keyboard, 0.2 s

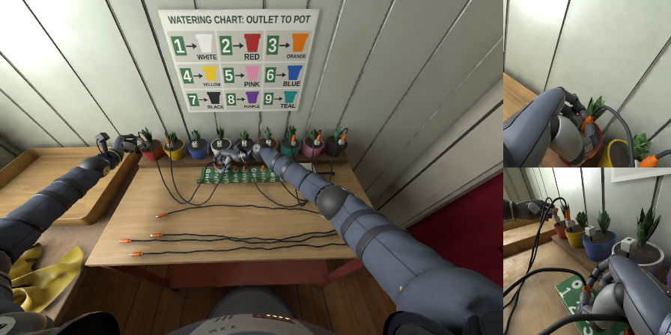R -155 542 479, -62 70 -35, -58 -12 81, 2, tips 21 35 106, 18 58 108, 6 45 63, -11 43 56, -22 42 51. L -462 461 570, 57 45 69, 72 13 -68, 1, tips 21 -35 106, 19 -57 107, 7 -45 63, -11 -43 56, -22 -41 51. Base. Head 0 48. Camera 593, 0 74 67, 100 0 0

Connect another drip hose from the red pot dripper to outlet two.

R> a1 f3 w1 i1 j1 x2 L> x1
